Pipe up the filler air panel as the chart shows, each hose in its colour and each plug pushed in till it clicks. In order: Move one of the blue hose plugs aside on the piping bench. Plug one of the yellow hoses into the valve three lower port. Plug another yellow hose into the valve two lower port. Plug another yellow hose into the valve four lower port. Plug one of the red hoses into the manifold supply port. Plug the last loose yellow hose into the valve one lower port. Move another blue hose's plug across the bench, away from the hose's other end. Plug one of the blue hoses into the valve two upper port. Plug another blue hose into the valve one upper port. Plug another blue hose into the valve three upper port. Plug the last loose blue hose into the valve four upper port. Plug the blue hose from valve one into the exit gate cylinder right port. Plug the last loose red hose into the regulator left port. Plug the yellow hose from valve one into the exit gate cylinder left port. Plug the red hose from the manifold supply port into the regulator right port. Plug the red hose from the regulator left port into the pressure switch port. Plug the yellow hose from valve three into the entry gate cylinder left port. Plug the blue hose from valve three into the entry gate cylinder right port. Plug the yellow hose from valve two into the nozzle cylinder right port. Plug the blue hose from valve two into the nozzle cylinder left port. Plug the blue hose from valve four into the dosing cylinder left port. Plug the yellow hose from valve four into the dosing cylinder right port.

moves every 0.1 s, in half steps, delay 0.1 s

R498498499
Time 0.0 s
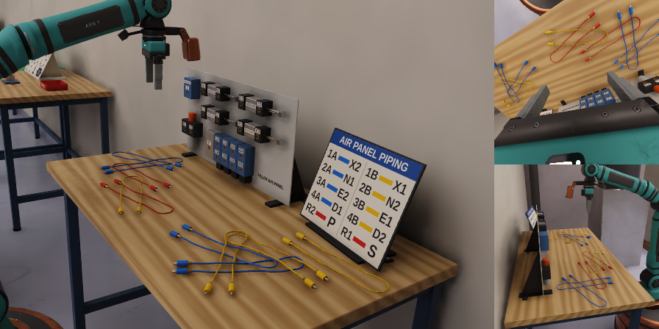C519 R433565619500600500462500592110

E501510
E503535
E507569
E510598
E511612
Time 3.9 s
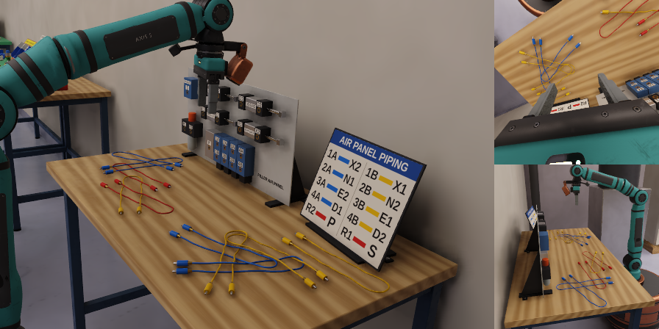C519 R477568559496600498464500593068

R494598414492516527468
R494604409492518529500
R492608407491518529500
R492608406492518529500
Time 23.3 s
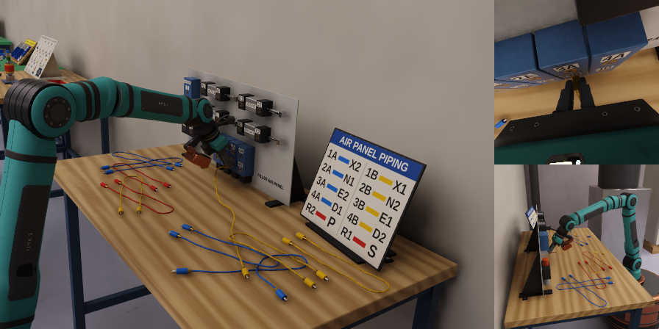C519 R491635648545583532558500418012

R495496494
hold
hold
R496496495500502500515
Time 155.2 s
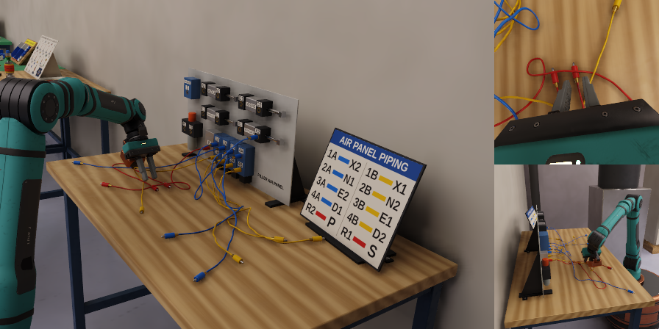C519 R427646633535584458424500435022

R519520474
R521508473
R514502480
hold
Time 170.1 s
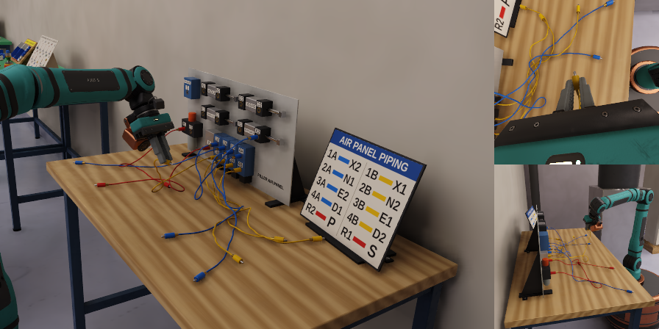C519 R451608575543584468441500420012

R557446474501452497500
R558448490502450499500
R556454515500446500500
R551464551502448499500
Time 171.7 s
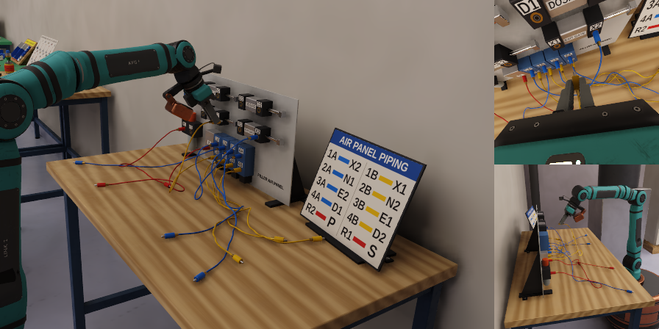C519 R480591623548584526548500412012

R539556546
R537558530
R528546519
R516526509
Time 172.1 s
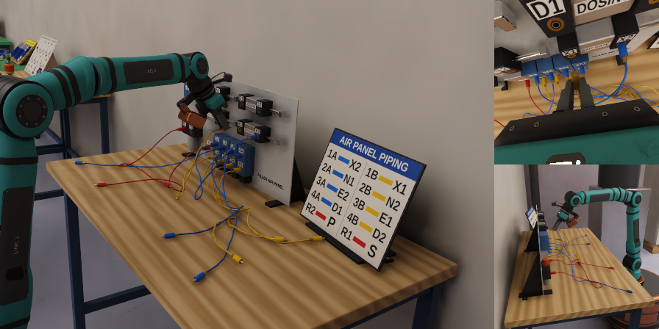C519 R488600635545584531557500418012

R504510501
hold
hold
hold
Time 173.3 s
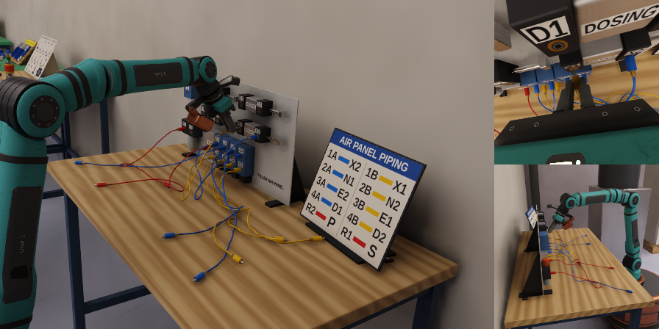C519 R493601639544584531557500418012

R509496504
R511496505
R513498506
R513498506
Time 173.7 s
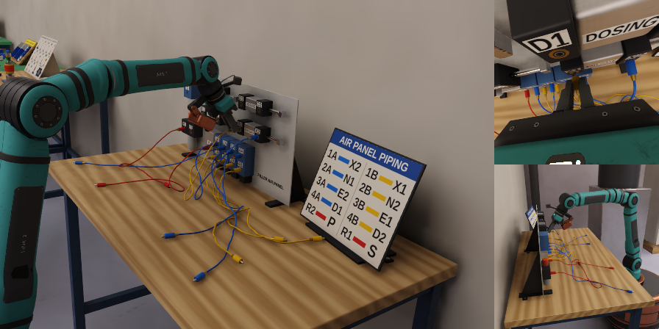C519 R494601640545584531557500418012

R513500506
R514500507
R514500507
R508500503
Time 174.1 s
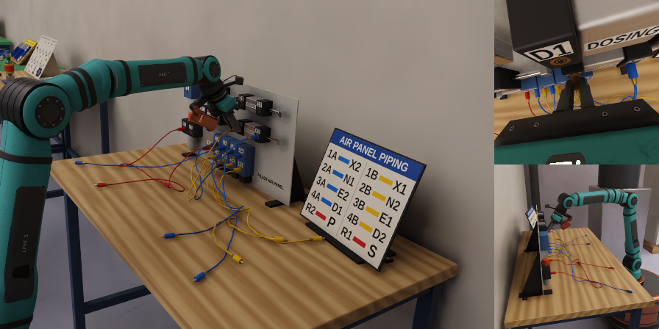C519 R496601641544584531557500418012

R501498498
R496496495
hold
R496496495
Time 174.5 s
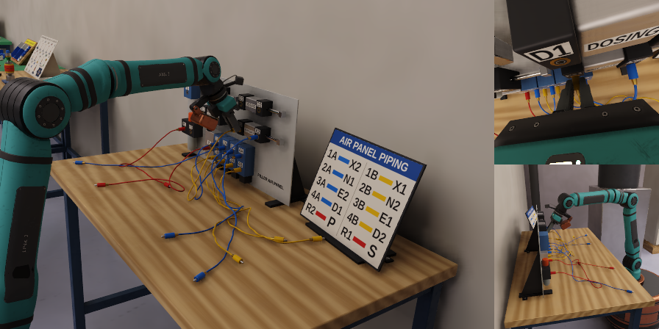C519 R496601641545584532557500418012

hold
hold
R496496495500500500516
hold
hold
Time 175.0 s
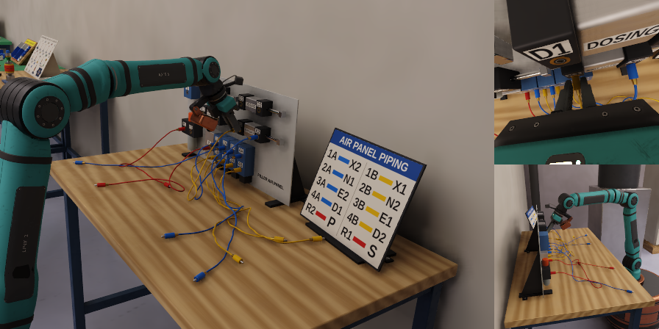C519 R495601641545583532557500418026

hold
R495490494
R483476486
R465458473
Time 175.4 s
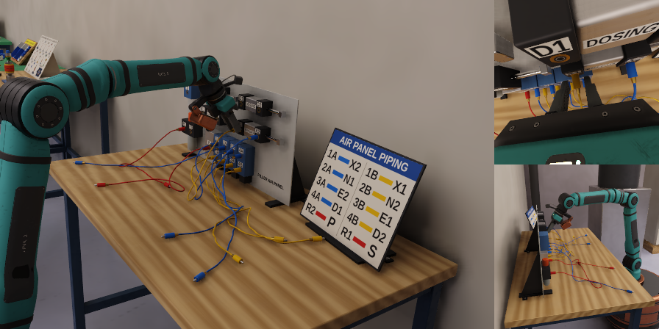C519 R495601641545584532557500418028

R447448463
R436450458500506500500
R433464463500518500500
R435486475500536500500
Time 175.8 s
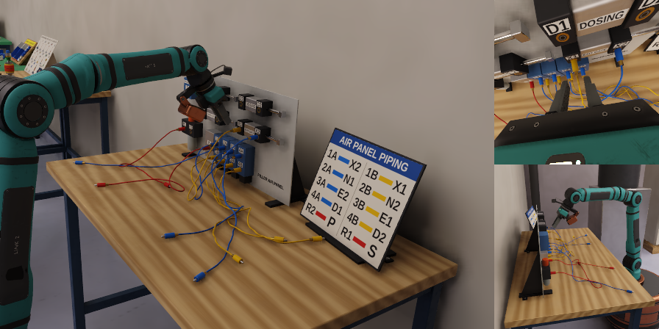C519 R485592634546583531555500417028

R435506487499554502500
R435520494499568502500
R430524496498578499500
R426526496498582499500
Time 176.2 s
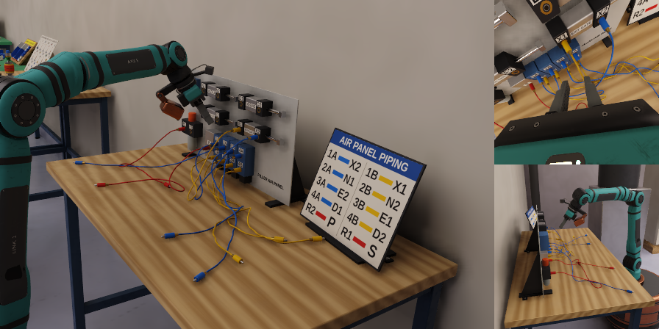C519 R473594632553584513523500403028

R422526495500586500500
R422528496500586500500
R423528494500586500500
R422528495499586502500
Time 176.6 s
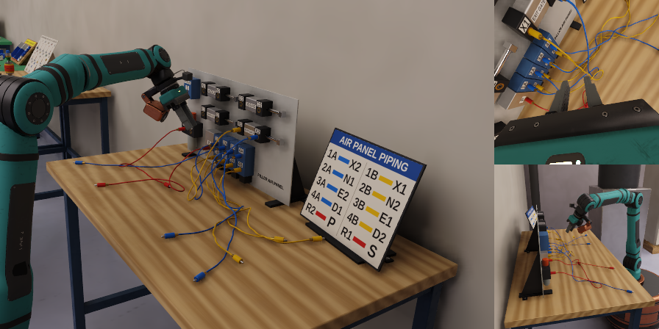C519 R459599632553583484469501405028

R422528495501586504500
R422530496504588507500
R422528497506586508500
R422528497509586508500
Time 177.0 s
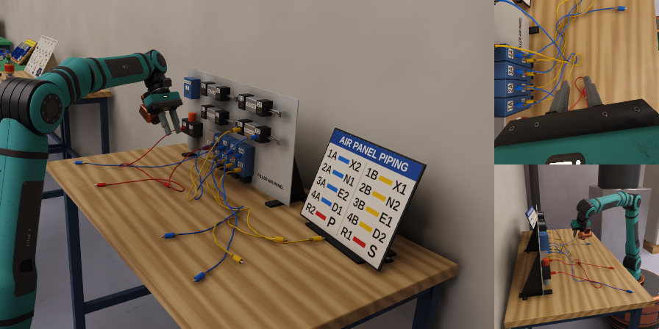C519 R445605631535585460424501435028

R422528495510586507500
R421528494509588505500
R422528496507588505500
R423528497503586503500
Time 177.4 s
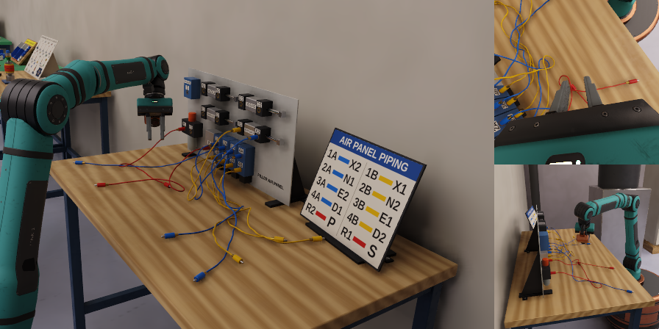C519 R430611631508588454401501485028

R422528498502586502500
R422528496500586502500
R422528497499588504500
R423528497498588505500
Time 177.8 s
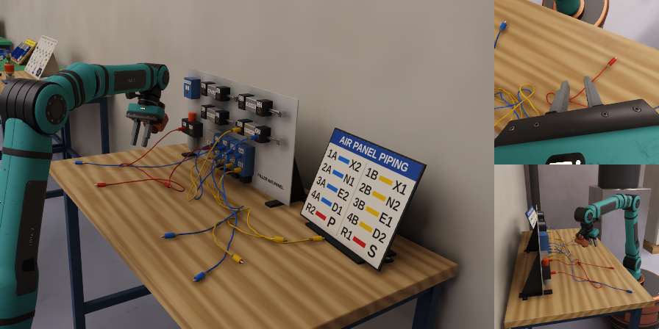C519 R416617631483588457408501539028

R422528497495588507500
R422526496494584509500
R427524498494580511500
R434532498497570510500
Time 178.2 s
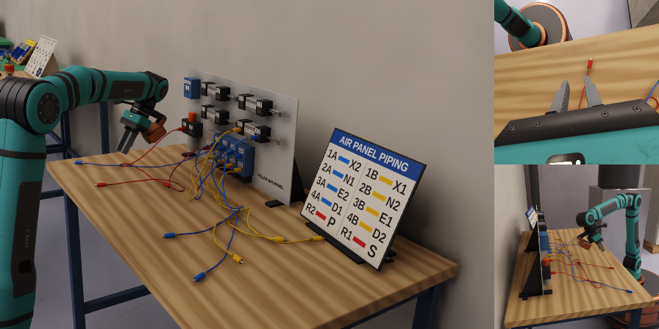C519 R402622630459586470442501581028

R449548499500558507500
R465558499501540503500
R481556499501524503500
R492542500
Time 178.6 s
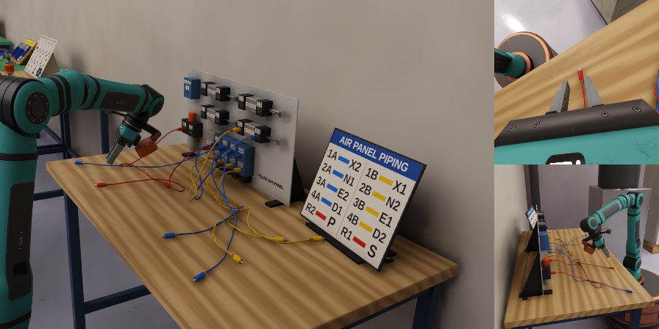C519 R393631630448584484472501596028

hold
hold
hold
R488518497
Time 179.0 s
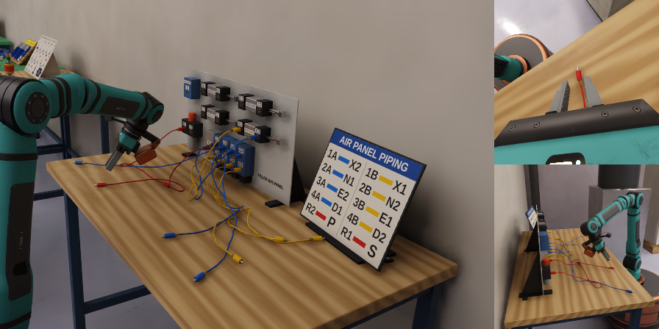C519 R393636630447583486475500597028

R478538496
R472558495501500498500
R472560495
R481554495
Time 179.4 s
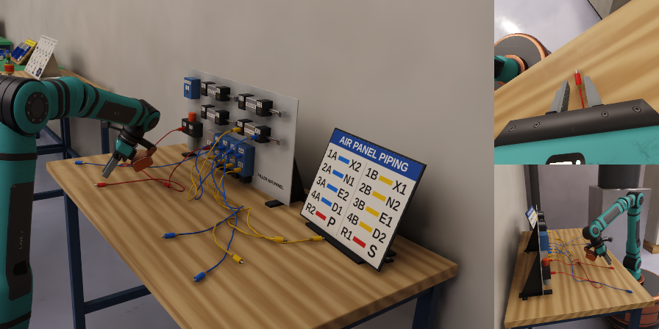C519 R389643630447584486475500597028

R489540495
R497520497
R497506497
hold
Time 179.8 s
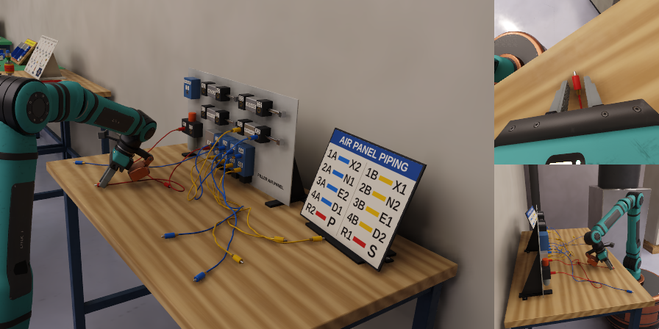C519 R387651630447584486475500597028

R499498498502500501472
hold
hold
hold
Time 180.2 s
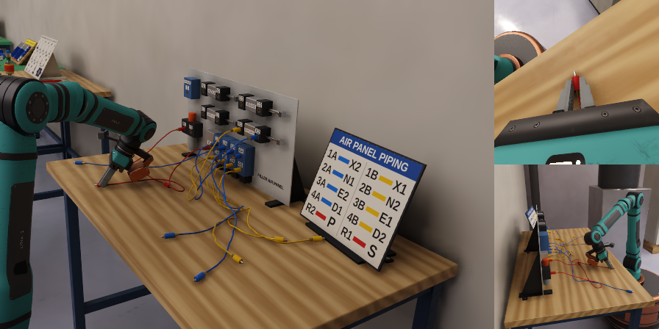C519 R387651630447584487475500597012

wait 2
R496478499500496500500
R491456502500488500500
R484428504500480500500
R480412505500474500500
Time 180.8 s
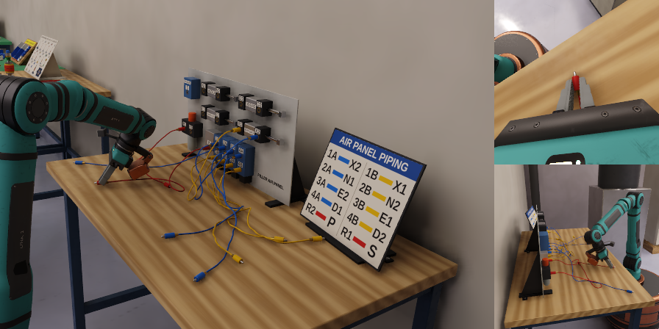C519 R387647630448584485472499596012

R479402506500472500500
R481402506500470500500
R478406510500466500500
R476412517501460498500
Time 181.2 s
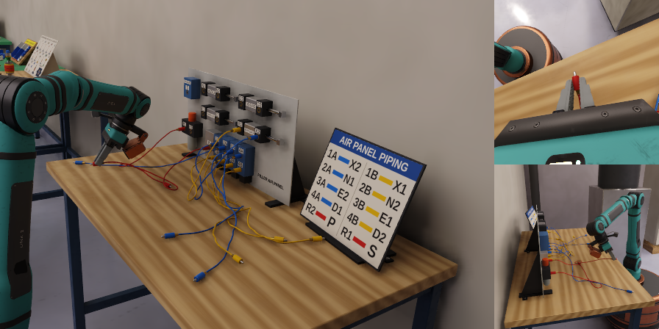C519 R383631631451584477456499590012

R474424529502454497500
R475438539504448493500
R475454546506444492500
R475464551511442491500
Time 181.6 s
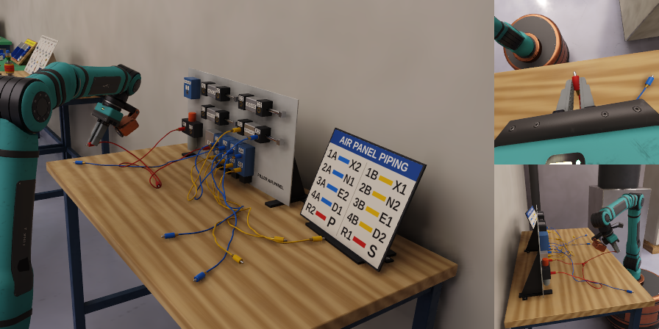C519 R379617637462586466432500574012

R475470553513440491500
R475472554514440492500
R475472552515440493500
R477472553515442495500
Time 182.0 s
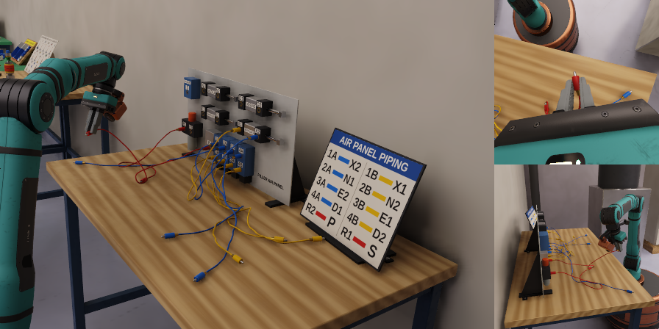C519 R375611647481590462410500543012

R477472553516442496500
R477472554514440498500
R476472554512440500500
R475472554510440499500
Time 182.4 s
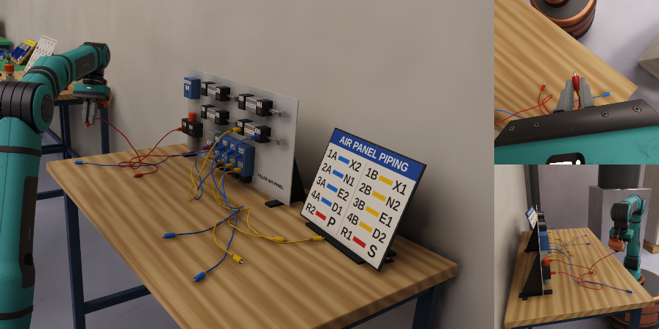C519 R371606656496594466401500511012

R476472553510442500500
R478472554510440501500
R489474553507438504500
R505480553504434501500
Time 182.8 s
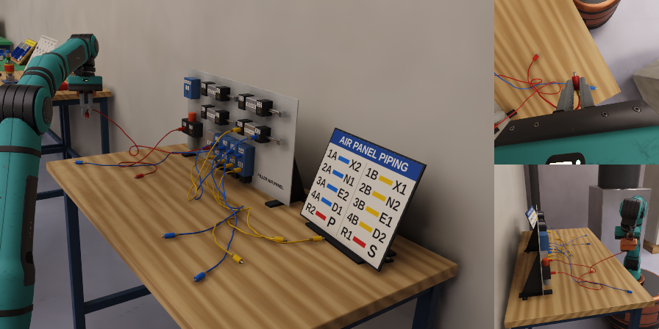C519 R366601668509596474405500468012

R533492548498432499500
R560502541496432495500
R582510535493436492500
R591514529493438490500
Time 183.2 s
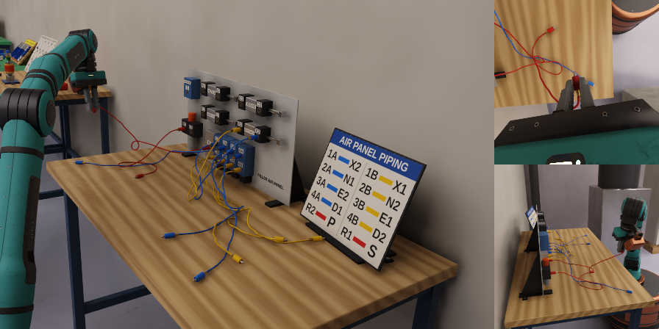C519 R371599678519596480428500431012

R596516529494438490500
R597518530495438486500
R596516529497438486500
R595516529498440486500
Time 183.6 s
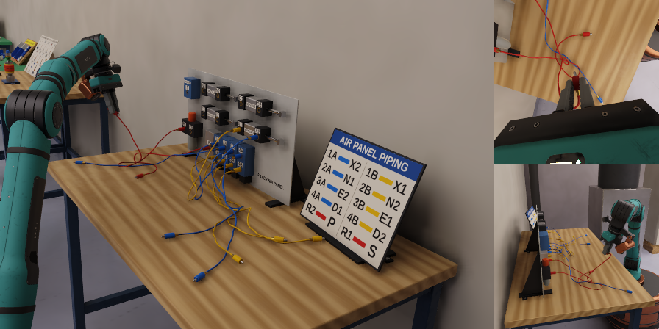C519 R389603684532594486461499408012

R595516529500440485500
R596518529501438485500
R596516529502438486500
R594516529504438486500
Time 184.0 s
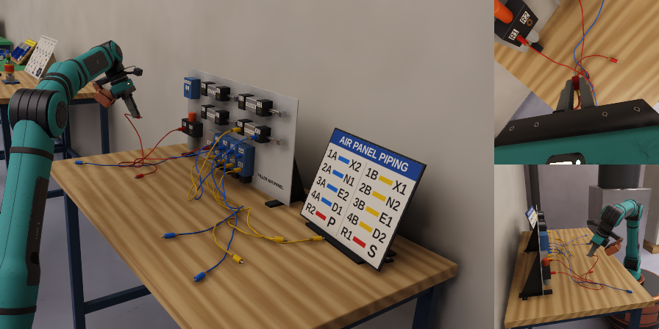C519 R407607690543590499499500400012

R594516529505438486500
R594518528505440487500
R588522528505446489500
R581530529506456491500
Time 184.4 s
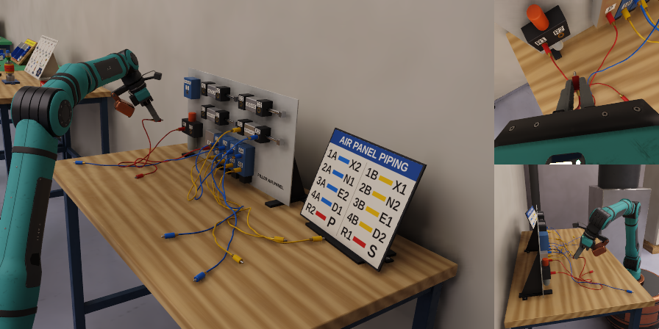C519 R424610696547586519538499407012

R569548531505472494500
R559562531504486498500
R544564527503494499500
R531550519
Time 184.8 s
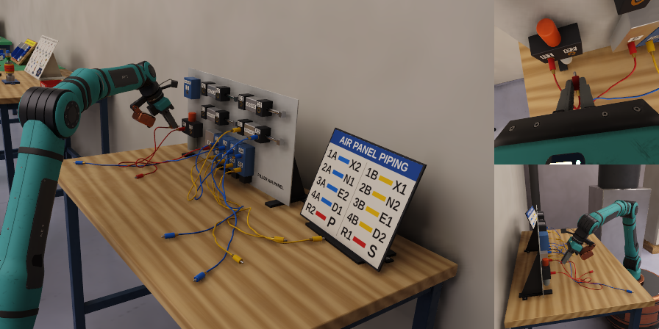C519 R438619702545584530556499417012

R516526509
hold
hold
R500496497
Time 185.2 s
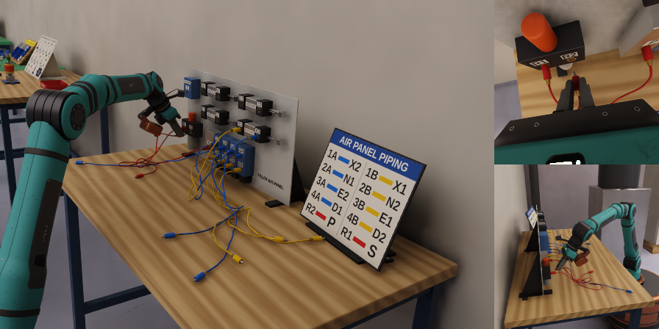C519 R442626705545584531557500418012

hold
hold
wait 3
R504490501
R511484505501500498500
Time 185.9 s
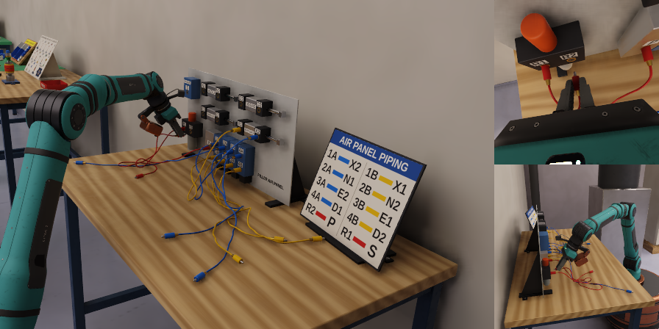C519 R443626705545584531557500418012

R514482508
R513486506
R510492507
R509496504
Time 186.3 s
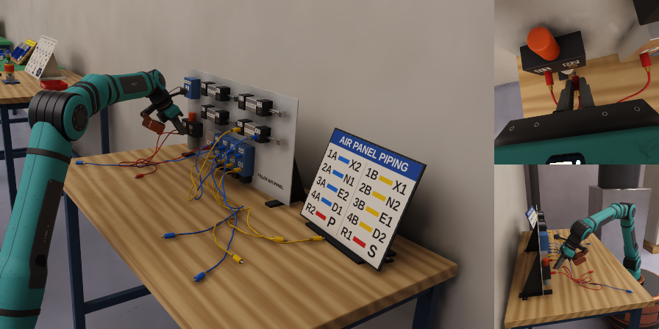C519 R445624706545583532557500418012

R509498504
R508496503
R509496504
R509496504
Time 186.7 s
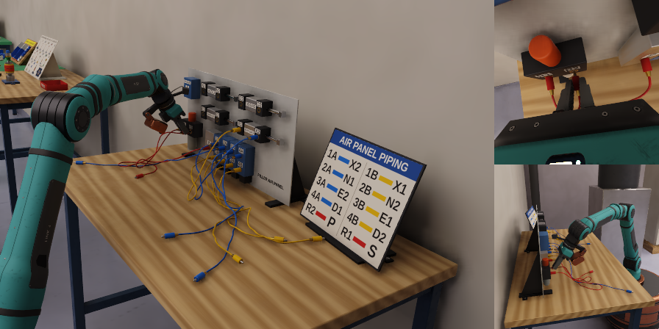C519 R446624707545583532557500418012

R513498506
R513498506
R514498508
R514500508
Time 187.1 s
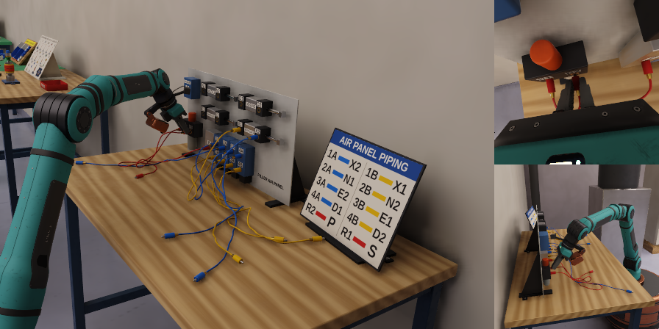C519 R448624708545584531557500418012

R514500508
R508500503
R501498498
R496496495
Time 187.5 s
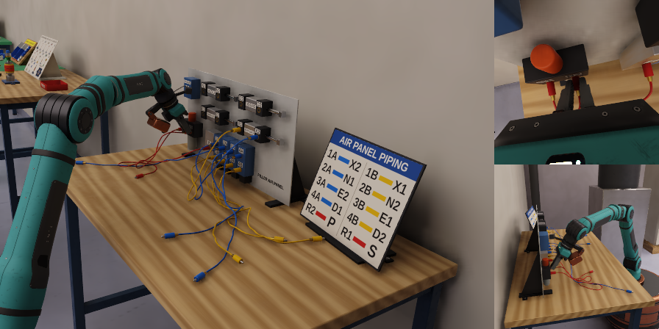C519 R449624709544584531557500418012

hold
hold
hold
R498496496500502500516
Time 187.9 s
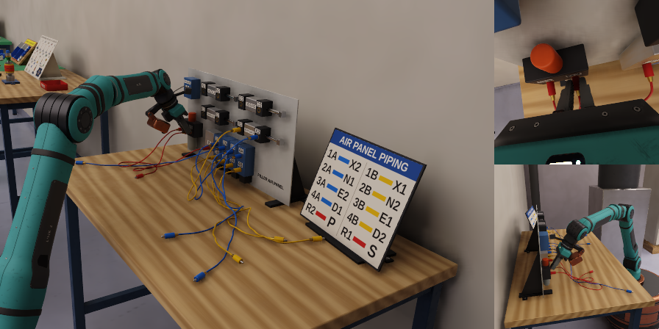C519 R449624709545583532557500418012

hold
R498496496
hold
R498494496
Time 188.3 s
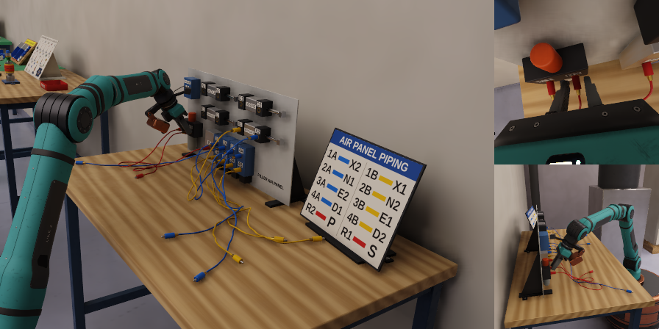C519 R448624709545583531557500418028

R488480489
R473464479
R453448465
R440444456500504500500
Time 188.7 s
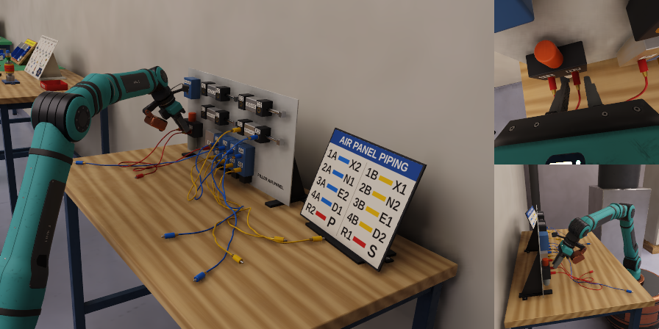C519 R445620707545583532557500418028

R441456452500516500500
R451472452499534502500
R464494453498556503500
R472506452497574505500
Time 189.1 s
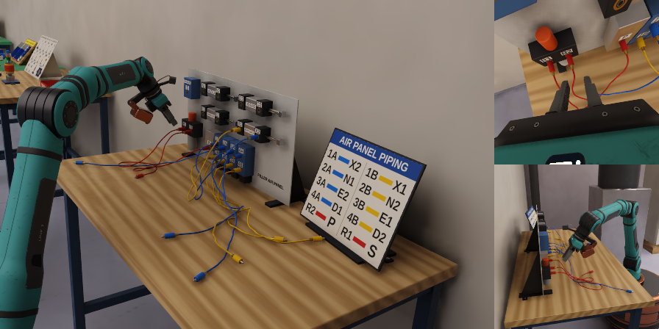C519 R435613698549584525545500411028

R477512448497588507500
R477512445500596508500
R476514444501600508500
R474514444500600508500
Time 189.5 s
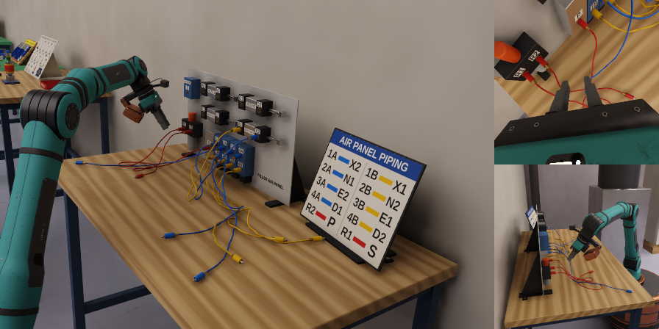C519 R431616689551586496491501400028

R474514444501600508500
R474514443503602508500
R476514442504602507500
R475514444505600506500
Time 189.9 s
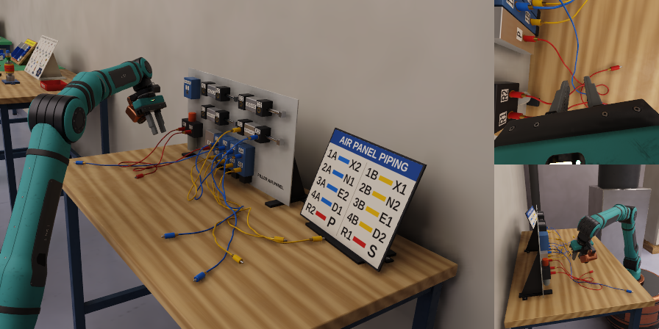C519 R427618680538588473440501420028

R473514444506600505500
R473512443507600505500
R474512443507600503500
R474512445508600502500
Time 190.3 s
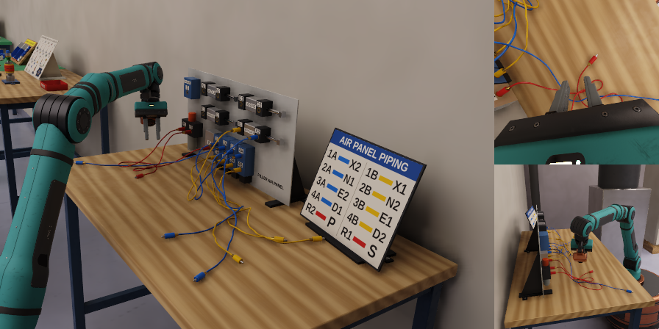C519 R421622669509591459402501480028

R474514447506596501500
R476516451506590500500
R479530457506576499500
R483544466506560498500
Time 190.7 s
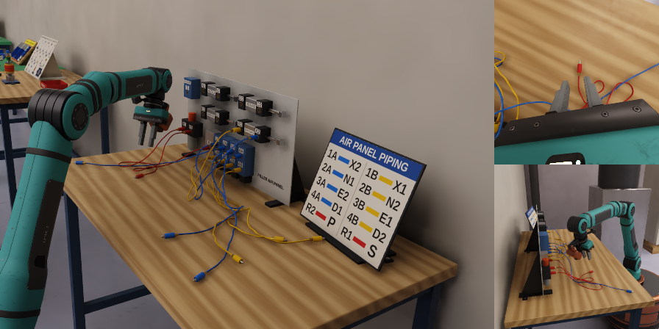C519 R417625660485593465408500540028

R491552478504538498500
R495550489502518499500
R498532497
hold
